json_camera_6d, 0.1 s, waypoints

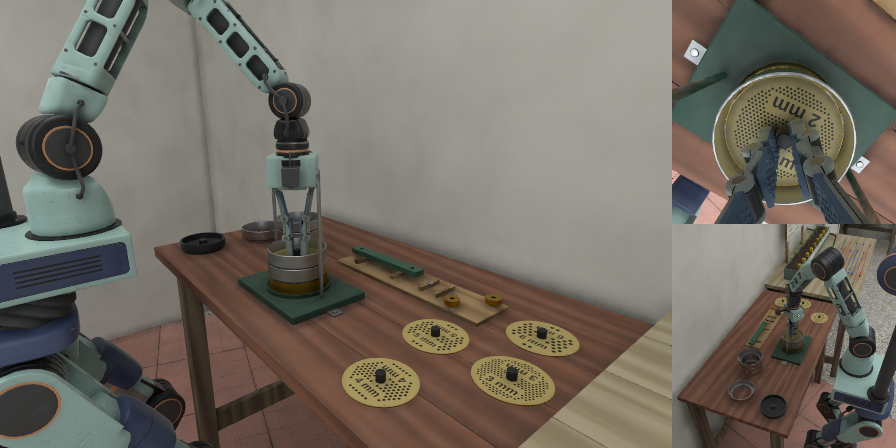R -79 42 848, 2 96 27, 100 -1 -4, 13. Base. Camera 373, -2 -96 -27
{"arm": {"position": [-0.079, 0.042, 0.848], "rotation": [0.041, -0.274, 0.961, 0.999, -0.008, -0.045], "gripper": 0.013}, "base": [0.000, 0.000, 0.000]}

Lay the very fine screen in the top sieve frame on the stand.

{"arm": {"position": [-0.079, 0.044, 0.848], "rotation": [0.048, -0.275, 0.960, 0.999, -0.008, -0.052], "gripper": 0.000}, "base": [0.000, 0.000, 0.000]}
